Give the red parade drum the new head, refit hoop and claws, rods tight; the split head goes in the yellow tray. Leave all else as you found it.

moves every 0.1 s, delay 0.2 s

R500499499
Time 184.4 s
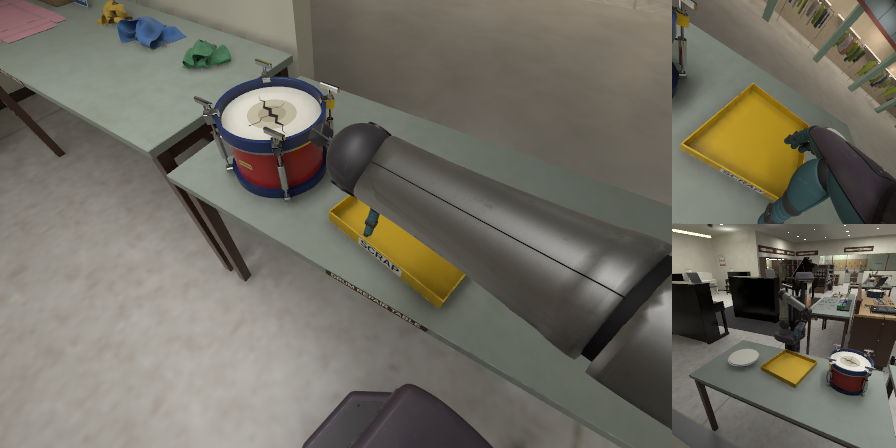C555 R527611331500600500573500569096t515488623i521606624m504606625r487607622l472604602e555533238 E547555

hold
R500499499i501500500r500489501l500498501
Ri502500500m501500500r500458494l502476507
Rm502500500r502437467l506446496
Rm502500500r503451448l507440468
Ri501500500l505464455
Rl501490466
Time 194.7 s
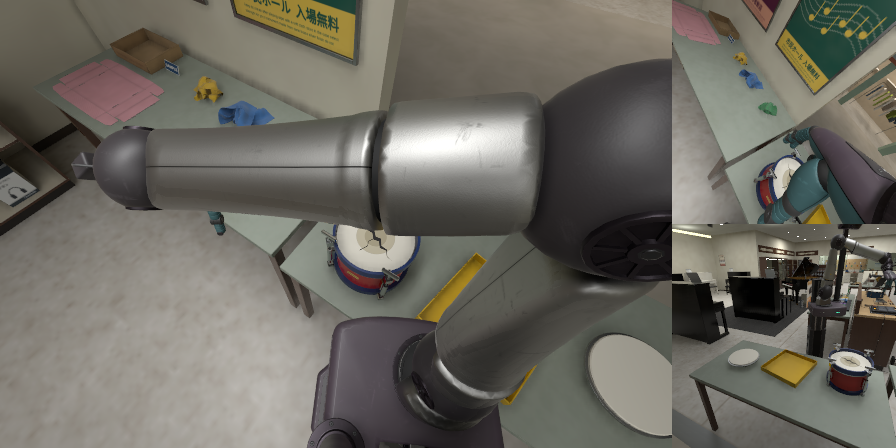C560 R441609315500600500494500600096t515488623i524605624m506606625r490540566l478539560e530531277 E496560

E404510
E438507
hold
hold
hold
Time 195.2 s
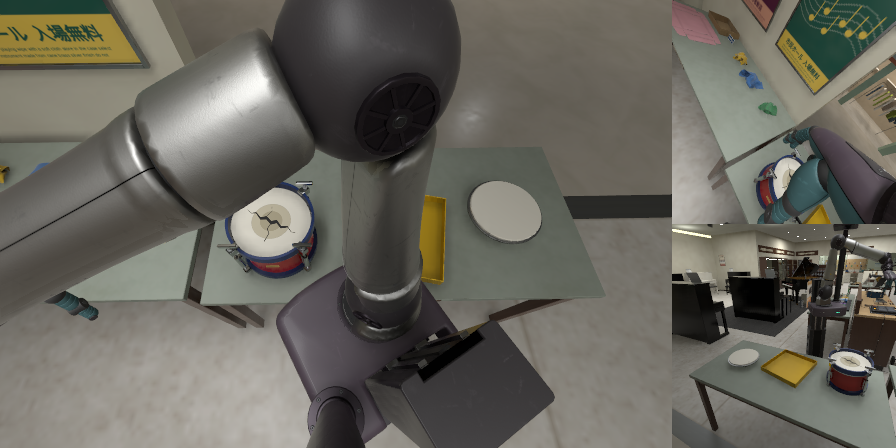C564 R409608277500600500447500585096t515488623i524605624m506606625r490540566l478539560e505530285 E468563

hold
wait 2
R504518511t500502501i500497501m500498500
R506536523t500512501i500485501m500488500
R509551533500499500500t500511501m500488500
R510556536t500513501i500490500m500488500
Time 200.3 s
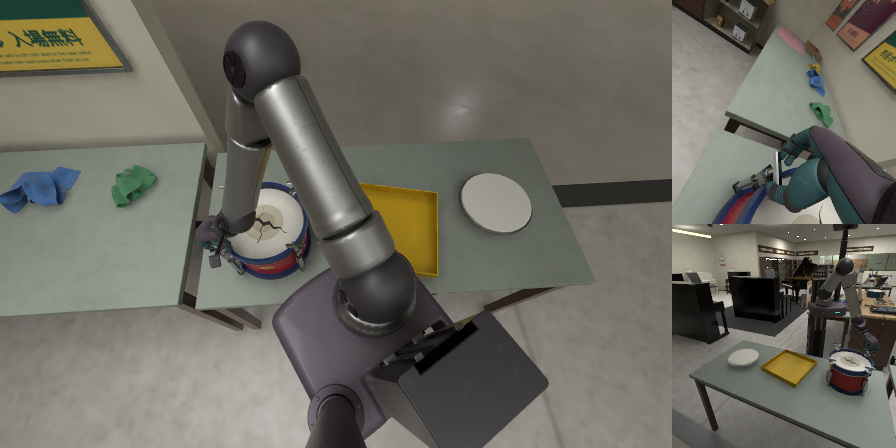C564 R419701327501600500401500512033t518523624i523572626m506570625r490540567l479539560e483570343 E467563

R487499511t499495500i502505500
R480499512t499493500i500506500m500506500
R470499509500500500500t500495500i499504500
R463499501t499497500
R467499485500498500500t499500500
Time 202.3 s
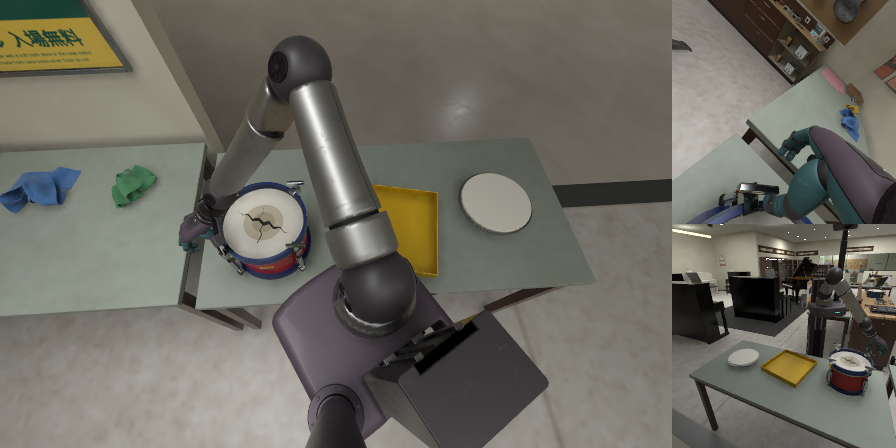C564 R407701327500600500404500472057t514508624i524579625m506579625r490540567l479539560e486581350 E467563

R528499474500493500500t503508500
R537499488500493500500t506505501
R536500508500494500500t507501501
R527500524500494500500t506497501
R510500531500494500500t504495501
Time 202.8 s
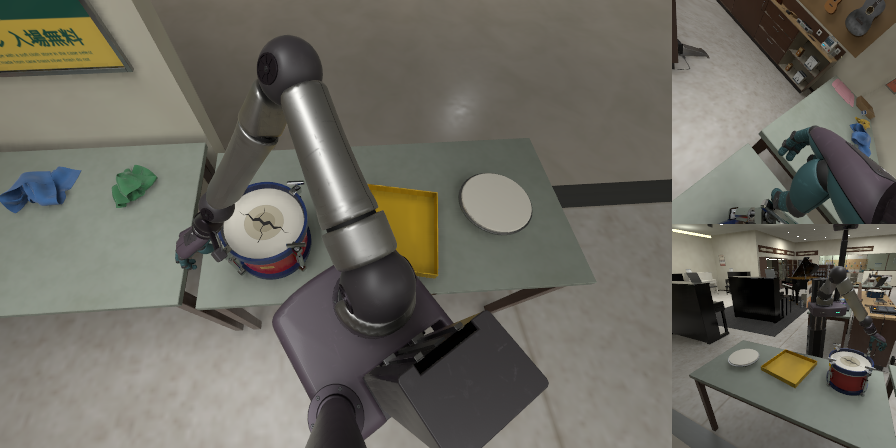C564 R413701318500600500407500462044t512520624i524579625m506579625r490540567l479539560e490579351 E467563

R492500532500493500500t501494500
R477499521500493500500t498494500
R468499507500493500500t496494500
R469499488500493501500t494497500
R477499473500493501500t493501499
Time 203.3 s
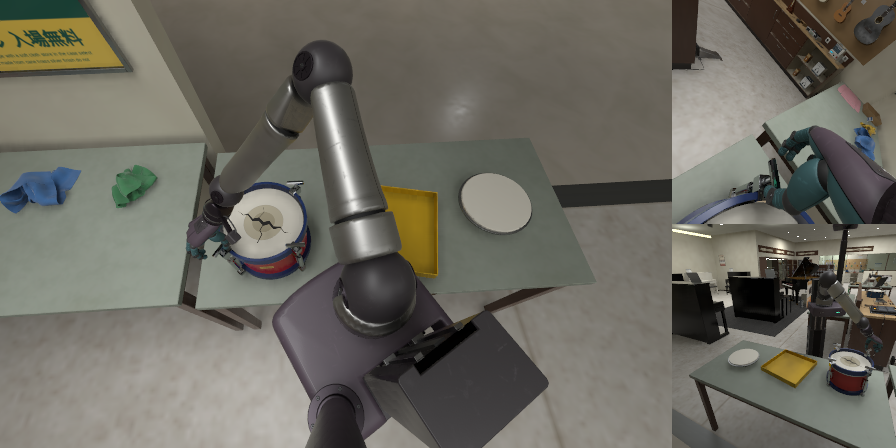C564 R413701327501600500411501454051t521513625i524579625m506579625r490540567l479539560e496588357 E467563

R494499464500493501500t494505499
R510498463500493500500t498507500
R527498472500493500500t502508500
R536499486499494500500t505508500
R537500506499494500500t507504500
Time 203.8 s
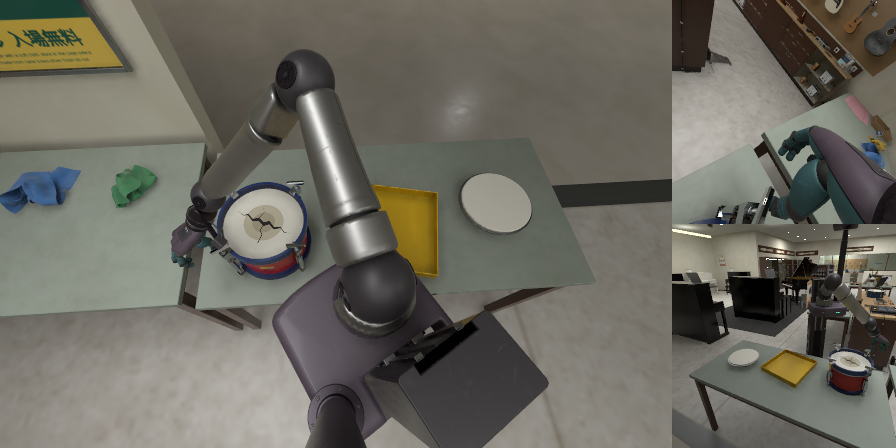C564 R408701318500600501416500446053t508511624i524579625m506579625r490540567l479539560e490587355 E467563

R529500522499494500500t507500501
R513500531500493500500t505496501
R495500532500493500500t502494501
R479499522500493500500t500493501
R469499509500493500500t497494500
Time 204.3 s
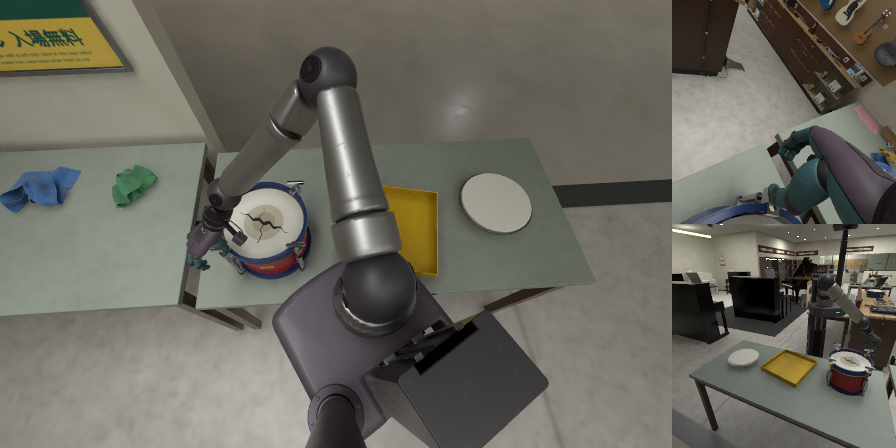C564 R418701322500600500421500438044t518520624i524579625m506579625r490540567l479539560e502592360 E467563

R469499490500493500500t495495500
R475499475500493500500t494499500
R492499464500493500500t494503500
R508498462500493501500t496507500
R525498471500493501500t499508500
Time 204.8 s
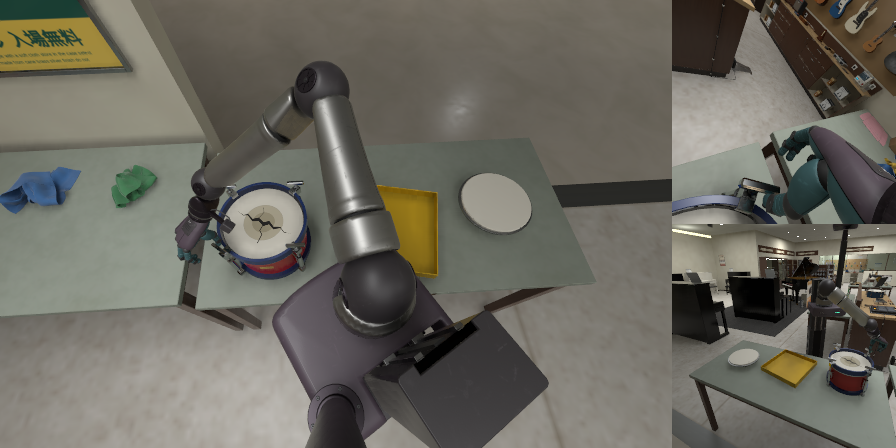C564 R408701322501600500428501431057t515507625i524579625m506579625r490540567l479539560e494596358 E467563

R536498484500494500500t503509500
R537499504500496500500t506506500
R531500520t507502500
R517500527t506498500
R504498526t504495500
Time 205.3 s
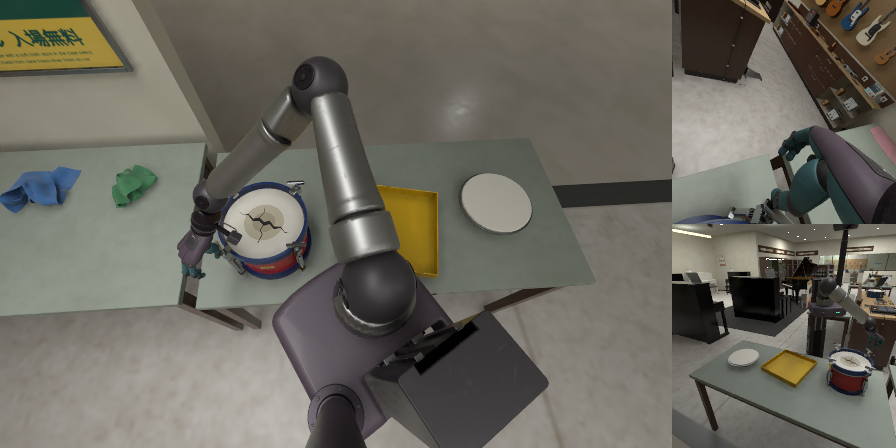C564 R417700316500600501434501425044t512520624i524579625m506579625r490540567l479539560e500594360 E467563

R498488516t501495500
R498479506t499497500
R501480500
R502487499t498499500
hold
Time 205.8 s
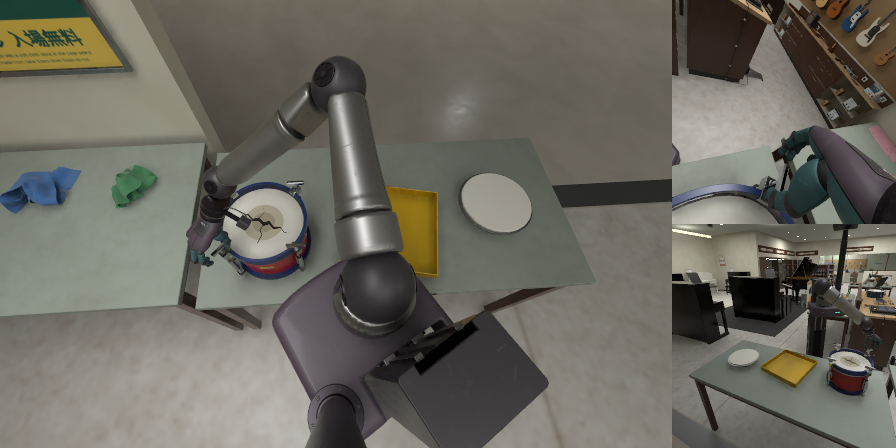C564 R419697323500600500434500425049t517515624i524579625m506579625r490540567l479539560e505593360 E467563

hold
hold
hold
R494500509494500491500
R488502518489501482500
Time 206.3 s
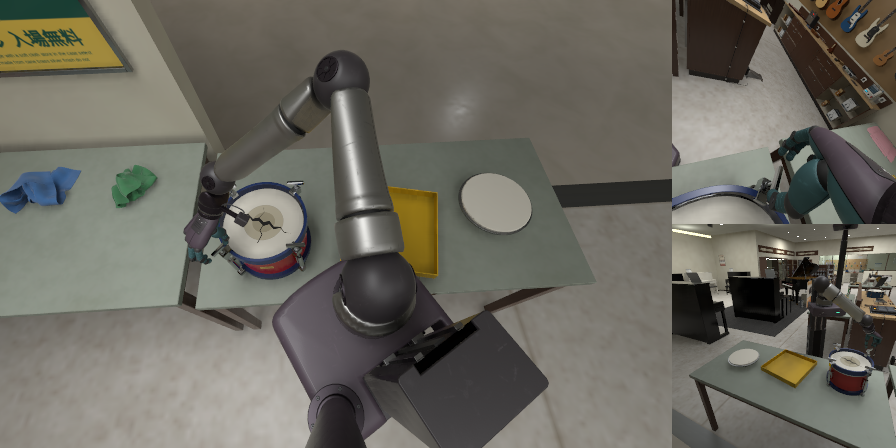C564 R419695323500600500434500425049t515515624i524579625m506579625r490540567l479539560e505592360 E467563

R482503525485501475500
R482505526483501473500
R486508521483501474500
R492513514483501475500
R499521505484502477500
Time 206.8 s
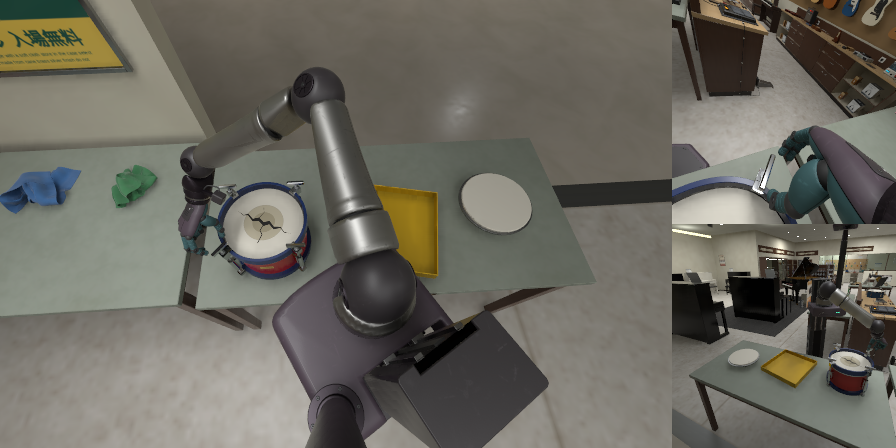C564 R415696331529594482434506425049t515515624i524579625m506579625r490540567l479539559e491602359 E467563

R504526498485502480500
R509527493489501486500
R511523491
R512519492
R512516492t500505500i500495500m500495500
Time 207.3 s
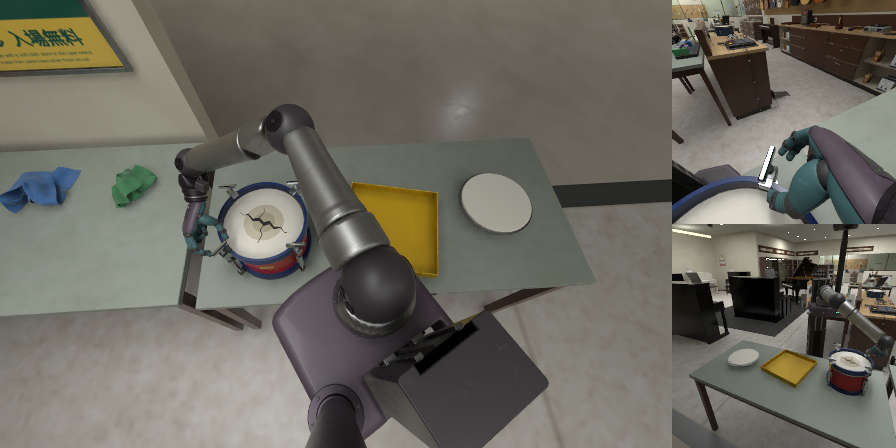C564 R416705330550579465434509425049t515515624i524579625m506579625r490540567l479539560e480617355 E467563

R510512494500499500500
R507509495m500495500
Rt500503500i500496500m500495500
Rt500503500i500496500m500495500
Ri500496500m500495500
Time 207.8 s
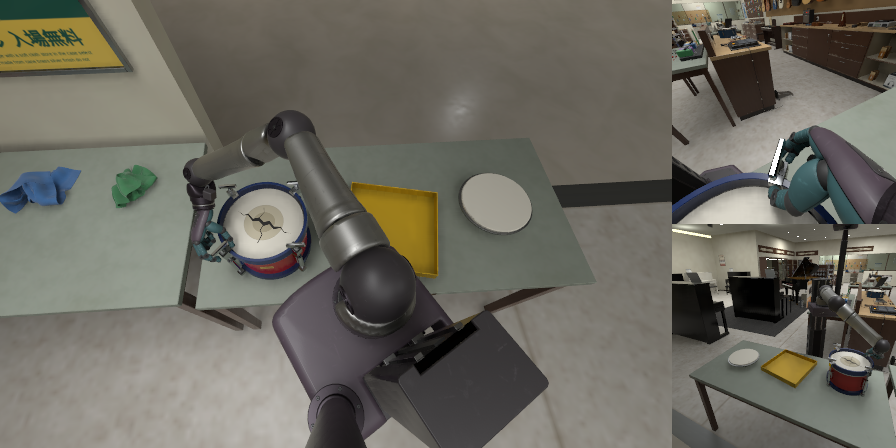C564 R419710328551578465435509425039t515520624i524573625m506573625r490540567l479539560e480620356 E467563

Rt500498500i500496500m500495500
Ri500496500m500495500
Ri500496500m500501500
Ri500496500
Rt500504500i500499500m500497499r500500499
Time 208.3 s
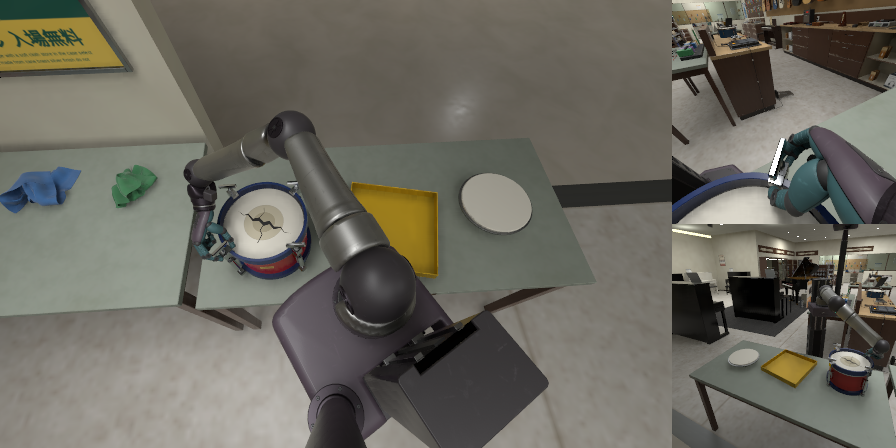C564 R419710328551578465435509424035t515518624i524567625m506568626r490540567l479539560e480620356 E467563

Rt501511499i499496499m500493498r500500497l500500498
Rt501517497i499493498m500491497
R503499500498500502500t501517497i499492498r500500497l501500497
R503498501496500504500t501517496i499491497m500490497r500500497
R503497501496500504500r500500497l501500498
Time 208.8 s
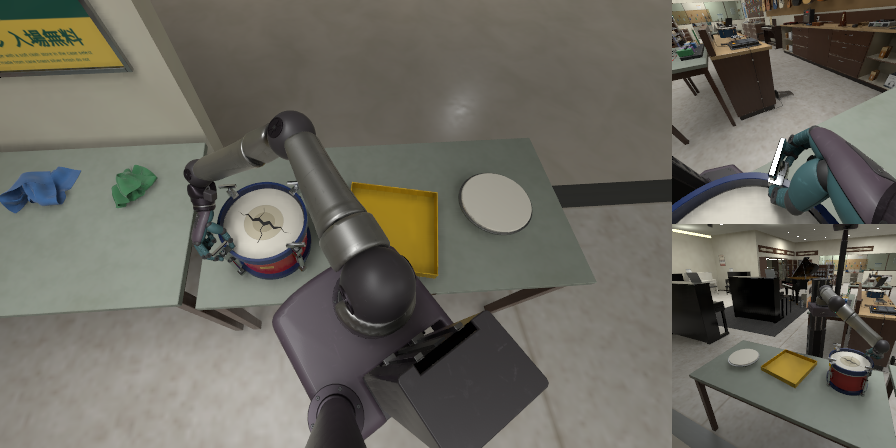C564 R419710328551578464435508424031t515521624i524567625m506567625r490540564l479539557e481620356 E467563

R502495500496500504500r500500497l500500498
R502492500r500500497l500500498
R502487500
R502480500i499492498r500501497l500501498
R501476500
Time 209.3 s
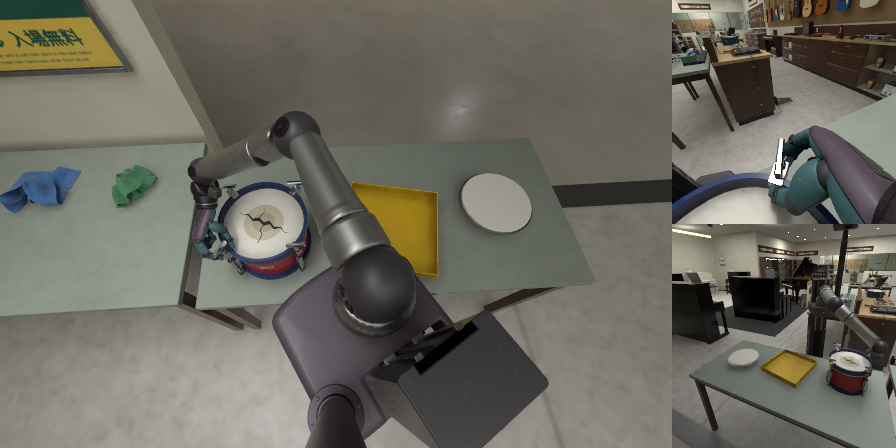C564 R420709328548579461435502424031t515521624i524566625m507567625r490540559l479539554e483621357 E467563

R501479500
Rr499501499l500501499
hold
hold
Rr500502499l500501499
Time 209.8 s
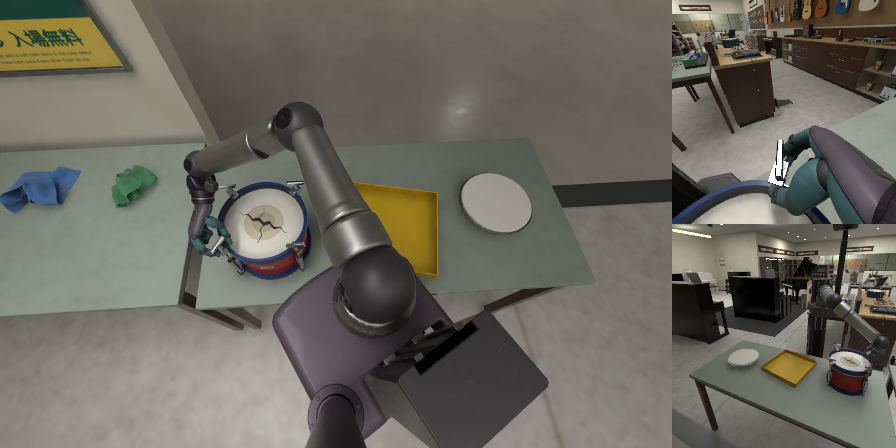C564 R420702328548579461435502424031t515521624i524566625m507567625r490541557l478541552e484616358 E467563

hold
R501499499
hold
Re480479490
Re473469485
Re467464480
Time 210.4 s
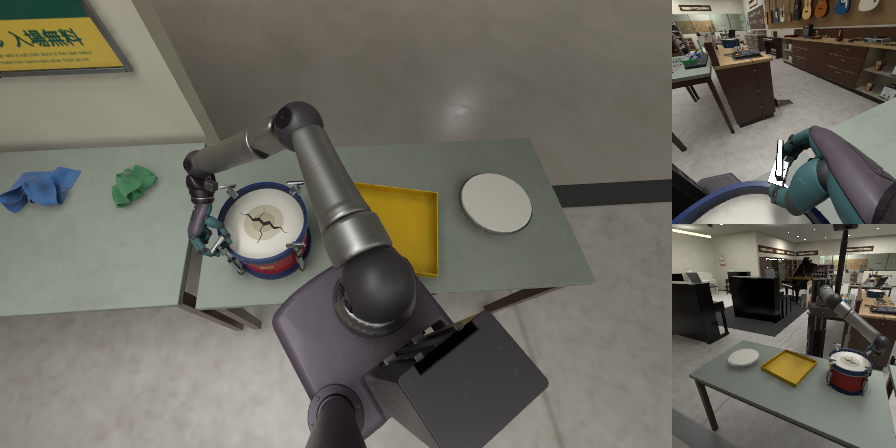C564 R420702327548579460435501424031t515521624i524566625m507567625r490543556l478542551e483615357 E467563

Re469472480
Re471476479
Re471480478
Re470483476
Re470485474
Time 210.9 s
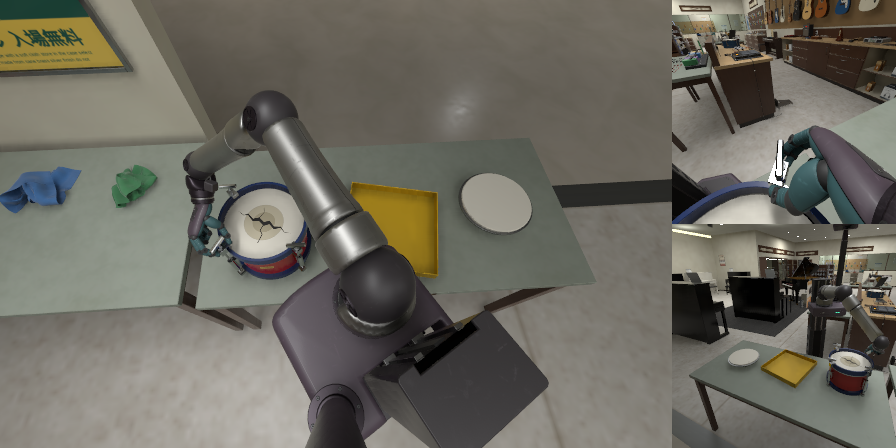C564 R420702328548579461435501424031t515521624i524566625m507567625r490543556l478542551e471602349 E467563

Re470488473
R501484500e479480476
R501462500e491467481
R507447507500504500500
R515446516500510500500
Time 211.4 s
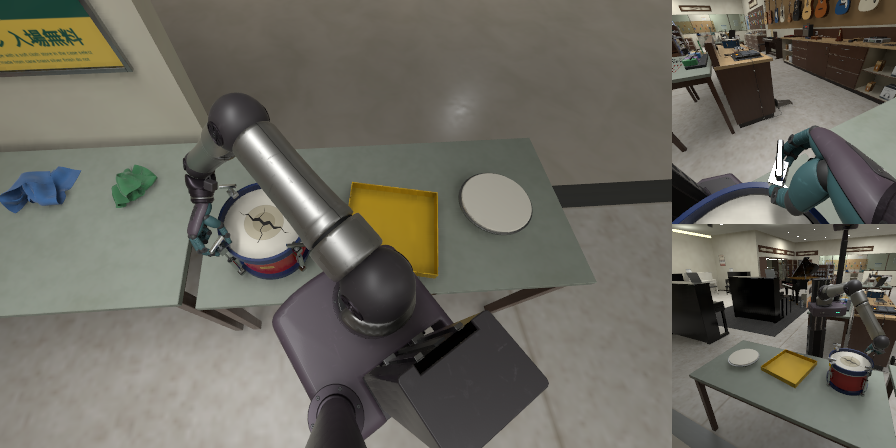C564 R420698328547579461435501424031t515521624i524566625m507567625r490543556l478542551e462594340 E467563

R527457530500519500500
R538471544500528500500
R546481553500534500500
R550486558500537500500e554478520
R551488559500538500500
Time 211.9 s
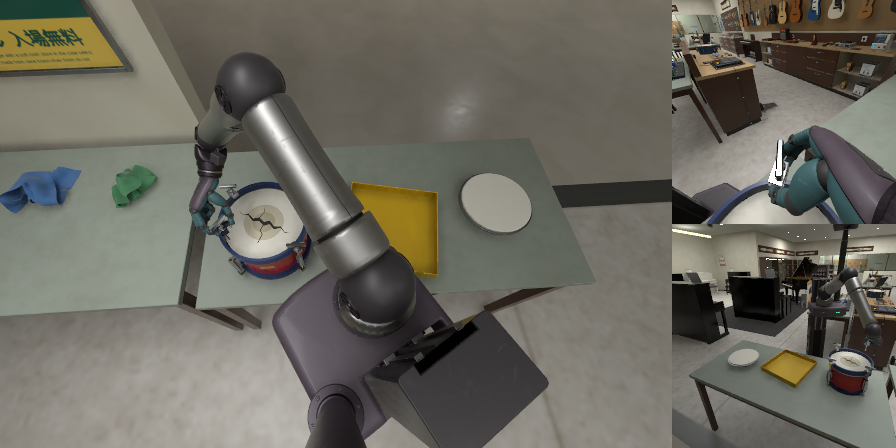C564 R429682340535579450417502444031t515521624i524566625m507567625r490543556l478542551e476578343 E467563

R551489559500539500500
R552489558500539500500
R553489558500539500500
R552489557500538500500e546488505
R552489557500538500500e542490503
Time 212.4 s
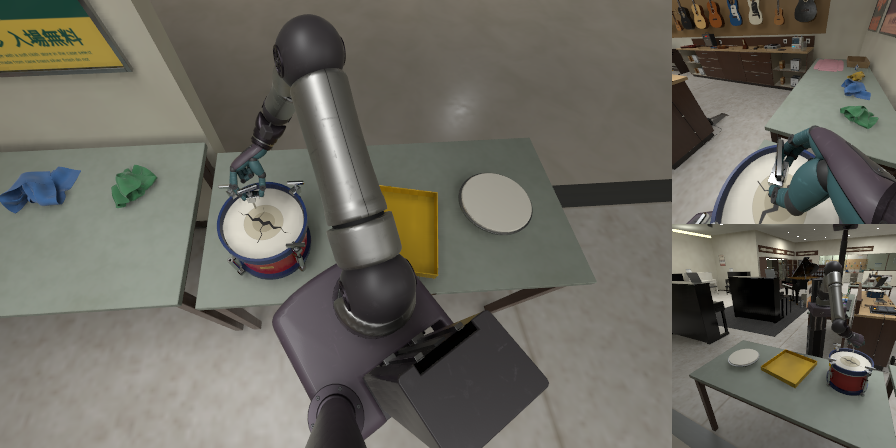C564 R447678363504579439400502495031t515521624i524566625m507567625r490543556l478542551e498571349 E467563

R551490557500538500500e539491501
R551492557500539500500e538493500
R550500554500538500500t502517496m499490496e535499502
R549510552500537500500e532506505
R546522549500535500500
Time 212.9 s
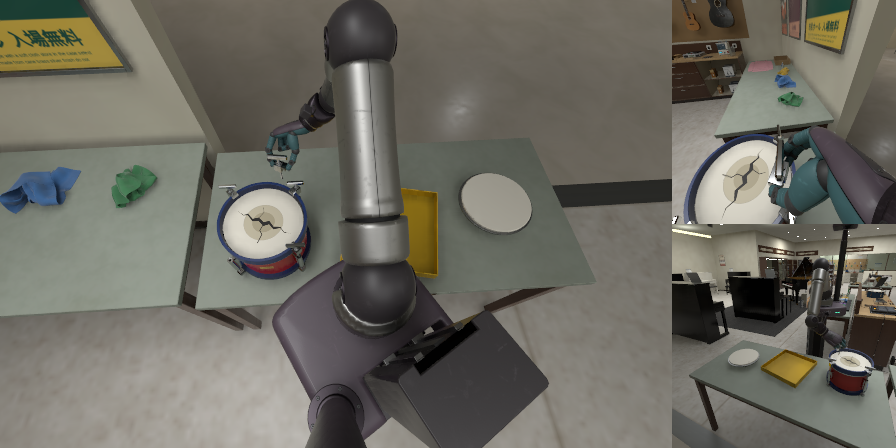C564 R466675386472579445412502547031t515521624i524566625m507566625r490543556l478542551e514567350 E467563

R543534546500533500500
R541542544500531499500
R539546542500530499500
R538547542501530499500
R538548541501530500500
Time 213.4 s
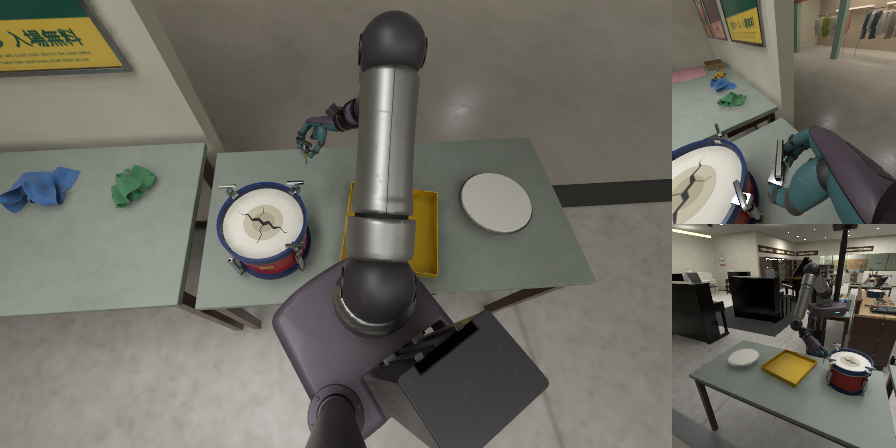C564 R482687406451578462441502581031t516521624i524566625m506566625r490543556l478542551e525576355 E467563

R537548541501530500500e522540513
R537548540500530500500
R536548540500530500500
R536548541501530499500
R535548541501531499500
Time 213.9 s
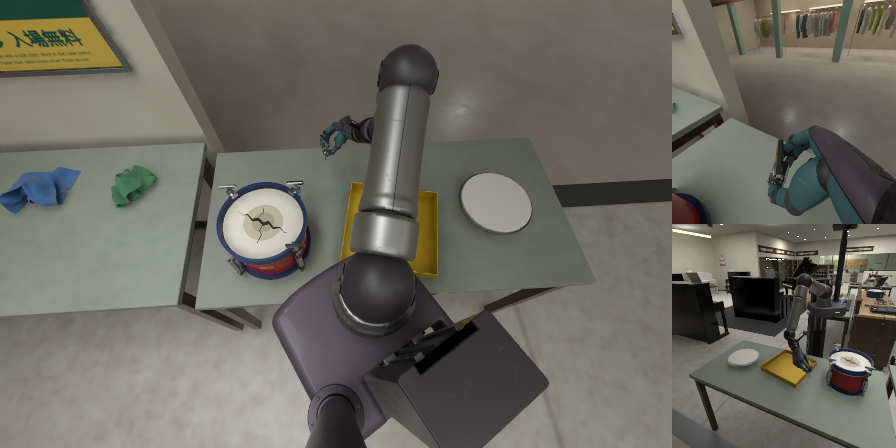C564 R497707424440578485479502598031t516521624i524566625m506566625r490543556l478542551e534592360 E467563

R535547541501531499500
R534547540500530500500
R534547540500530500500
R530547536500527500500
R525546531501523499500
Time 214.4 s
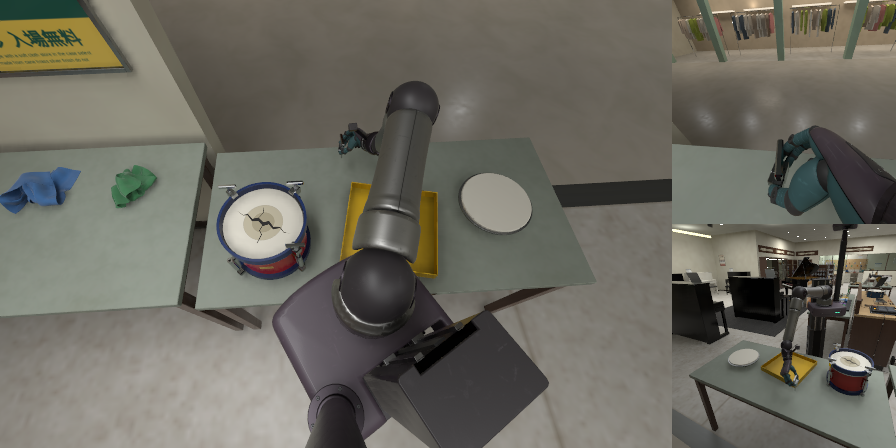C564 R512726442439579511521503598031t516521624i524566625m506566625r490543556l478542551e540612362 E467563

R518545523501517499500t500517497i499493499
R511544515501511499500
R505541508501506499500
R501537503
R500530500e486539493
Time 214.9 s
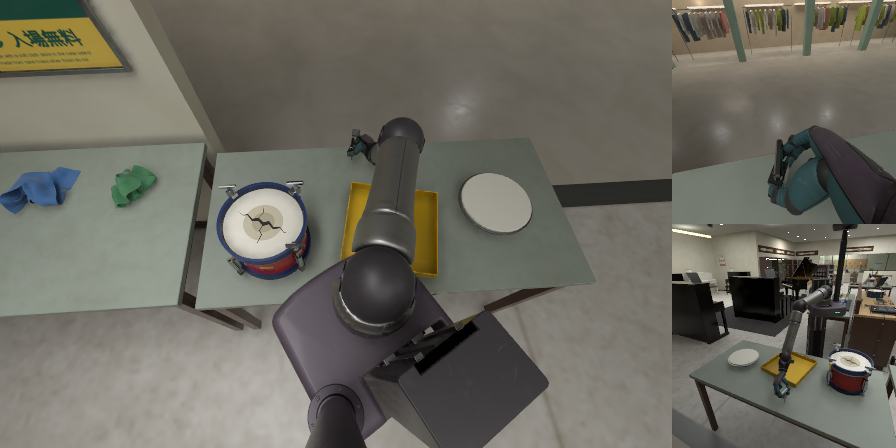C564 R520745452444579524542502591031t515521624i524566626m506566625r490543556l478542551e538634361 E467563

R499522499e486529494
R499513499e489518496
R499506500500501500500
hold
hold
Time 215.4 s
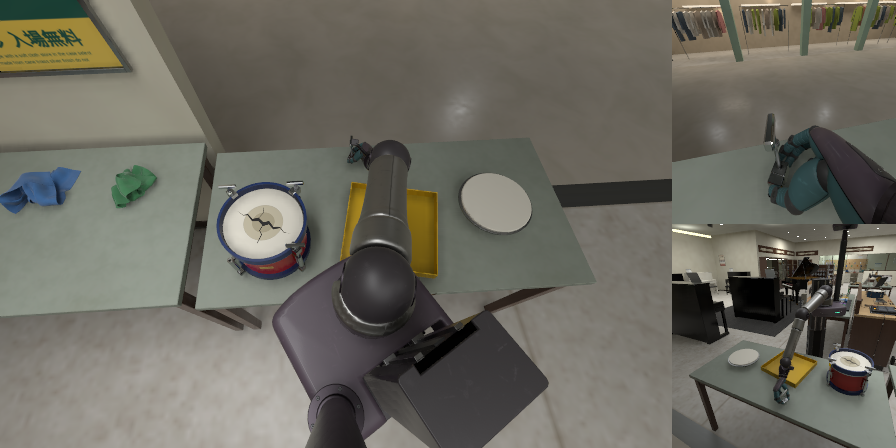C564 R520753452444579525543502590031t515521624i524566626m506566625r490543556l478542551e534645358 E467563

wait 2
Rt500508499i500497500m500496499
Rt500499500i500501500m500501500
Rt500498500i500502500m500502500
R499500498t500496500i500504500m500504500
Rt500491500i500513500m500512500r500499502l500499502
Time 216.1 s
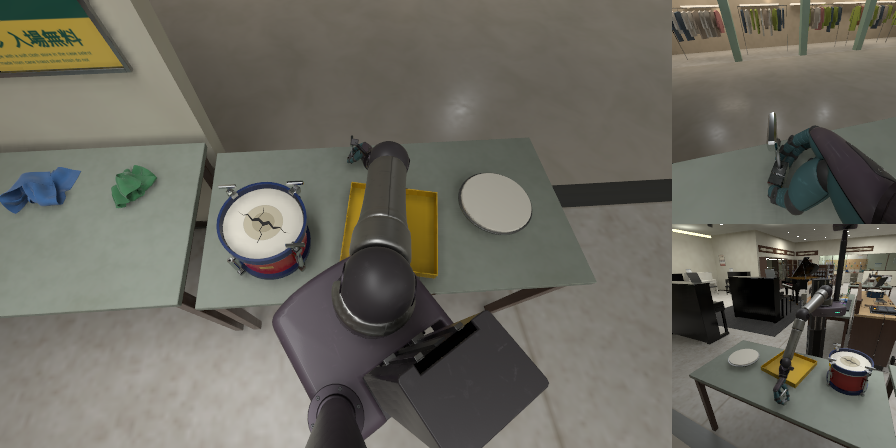C564 R520754452444579526544502590033t515519625i524567626m506567625r490543556l478542551e533645359 E467563

Rt500493500i500511500r500499504
Rt500499500r500497505l501498505
Rm500502500r500499506l501499503
R502495498l501498503
R506490496r500501503l501498503
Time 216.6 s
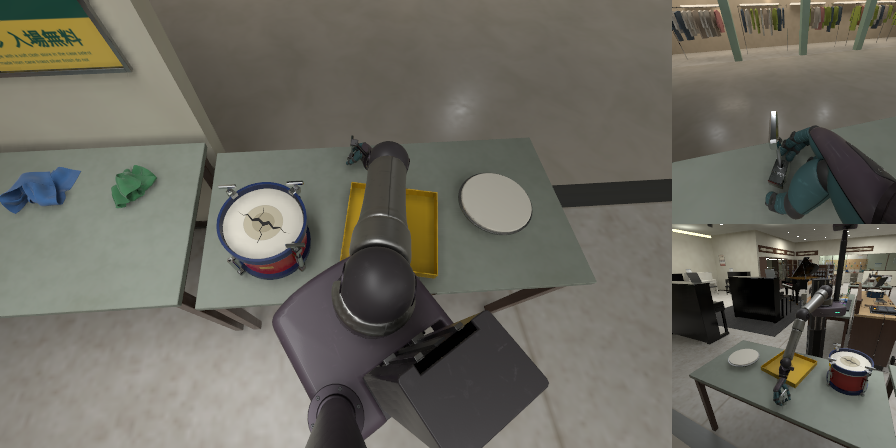C564 R520754452444579525544502590052t515513625i524579626m506579625r490540561l478540555e533645358 E467563

R513480493r500500502
R521469489r500500502l500500502
R528458486
R531450484r500500501
R528443486l500501501
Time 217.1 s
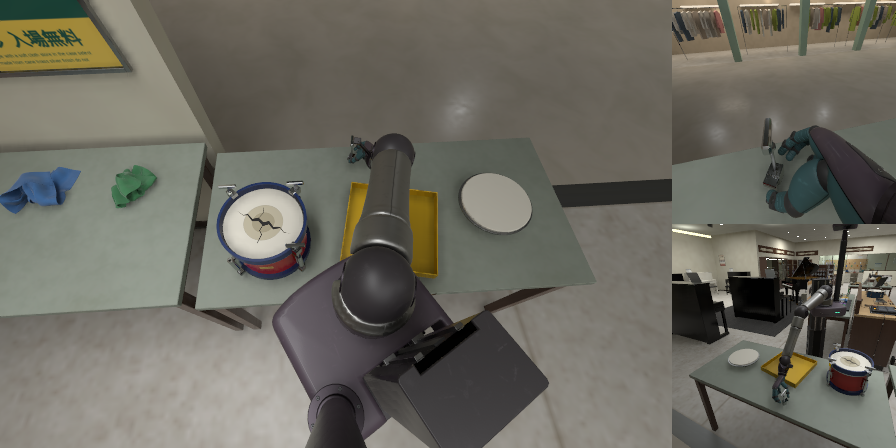C564 R524747450444579526544502590051t515514625i524580626m506579625r490541566l479538559e538634361 E467563

R521438489
R513433492
R506430495
R502427497
R500426498
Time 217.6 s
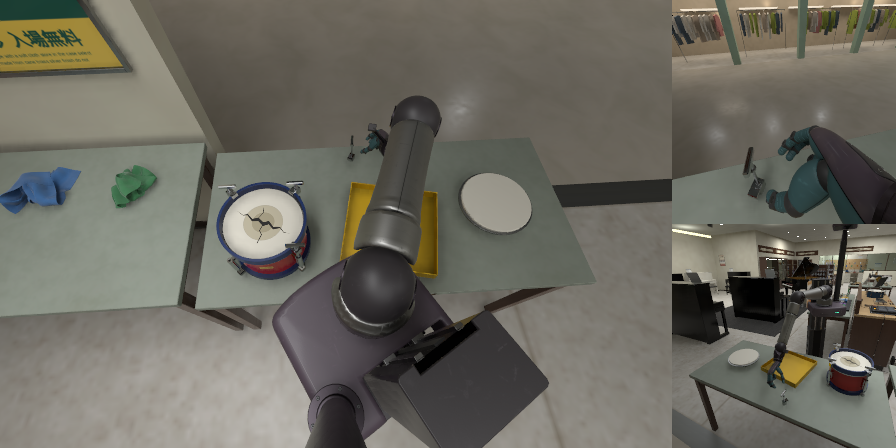C564 R533724446444579526544502590051t515514625i524580626m506579625r490541566l478539560e543607361 E467563

R499426498
R499426498e505442479
R499426498
R500426498
R499440498
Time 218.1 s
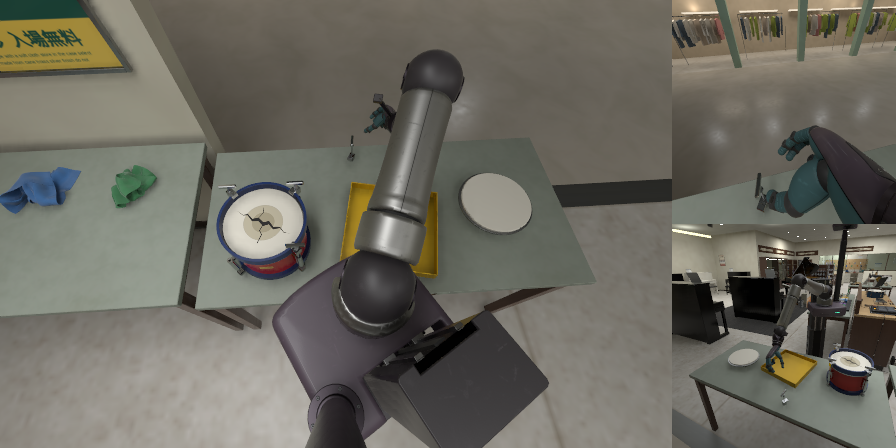C564 R534695446444579526544502590051t515514625i524580626m506579625r490541566l478539560e544583354 E467563

R499462498
hold
hold
hold
R500498499
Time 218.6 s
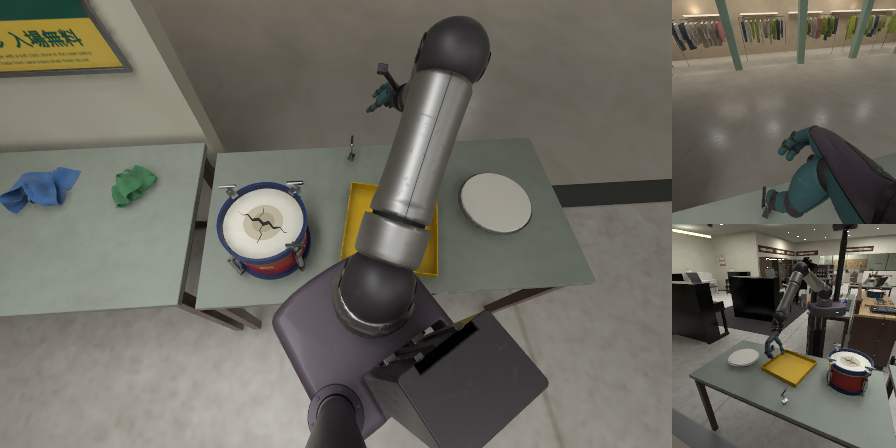C564 R533677446444579526544502590051t515514625i524580626m506579625r490541566l478539560e544572348 E467563

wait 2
R499499498
R493502494499498499500
R479508484496495497500e500497498
R458515470492489493500e500494496
R435520452489482489500e499490494
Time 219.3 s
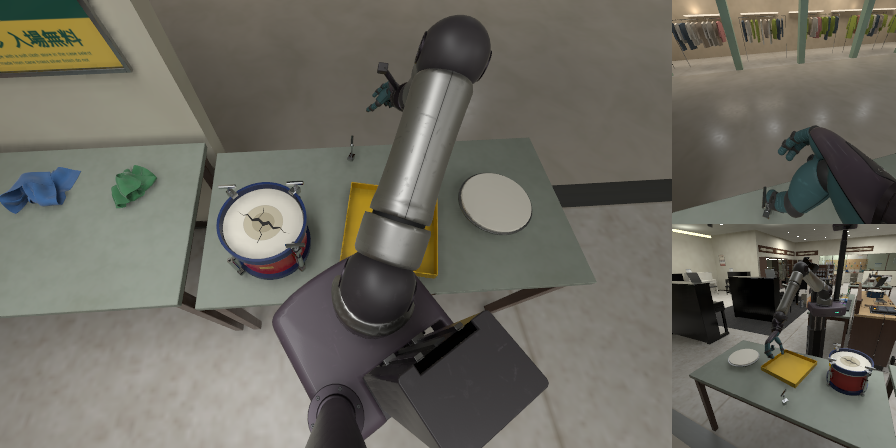C564 R533677445444579524543502590051t515514625i524580626m506579625r490541566l478539560e543572348 E467563

R417521435488475484500e497487492
R405516420490468480500e496483491
R402507410494461476500e495482489
R406497406499457474500e494481488
R415487410506456474500e493482488
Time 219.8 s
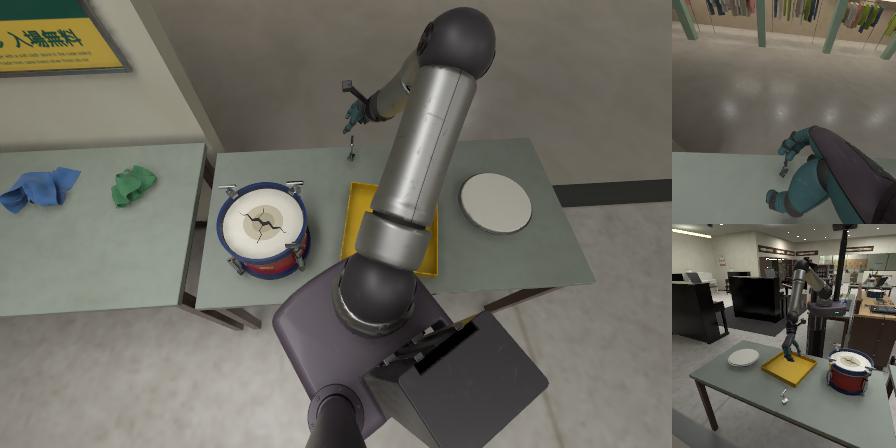C564 R505685423457590498516510598051t515514625i524580626m506579625r490541566l478539560e543566344 E467563

R428481419511458477500e491483489
R442477433513463481500e492485490
R458478449513471486500e494488492
R473484466510480491500e496492494
R486490481506489495500e498496497
